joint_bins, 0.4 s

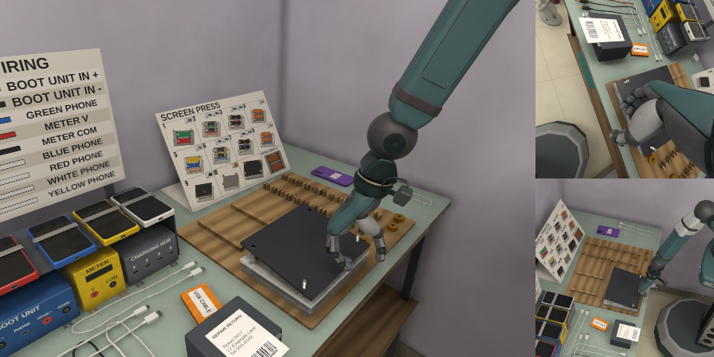R joints -40 34 123 11 3, 362 274 135, -35 -25 -90, 72 55 -43, 43, tips 15 18 124, 24 76 125, 7 77 125. Torso joints 742. Base. Camera 82 735 563, 68 -57 -46, -63 -77 1

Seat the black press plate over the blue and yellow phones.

123 137 111 147 13 121 127 121 129 129 131 128 128 131 128 128 128 128 128
